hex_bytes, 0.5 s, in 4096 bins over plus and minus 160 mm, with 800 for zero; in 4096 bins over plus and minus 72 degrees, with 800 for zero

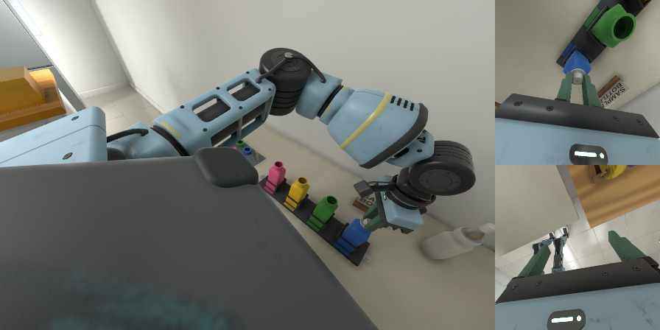R 412 308 -253, 1 100 0, 52 -1 -85, 110. L 317 410 188, 0 100 1, 34 -1 94, 19. Base. Head 58 47. Camera 559, 0 73 69, 100 0 0

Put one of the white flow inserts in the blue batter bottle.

8008008008008008000008318157978027FF7E7A6E800800800800800
